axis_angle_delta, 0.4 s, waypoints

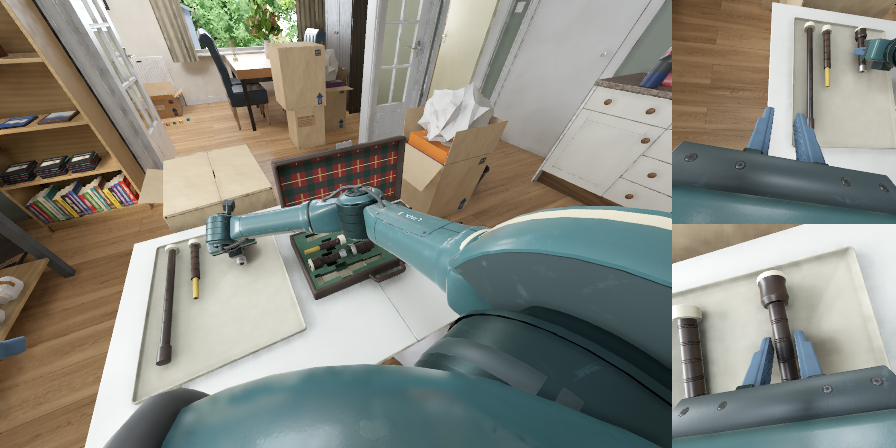R 639 -65 24, 56 -10 -82, -18 -98 0, 28. L 432 257 219, 58 -19 -79, -32 -95 -1, 25. Base. Head -35 43. Camera 98 -47 539, 60 -41 -68, -57 -82 0

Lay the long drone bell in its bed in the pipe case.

right position: 0.0 0.0 0.2; gripper: 1.3
left position: 0.0 0.0 0.0
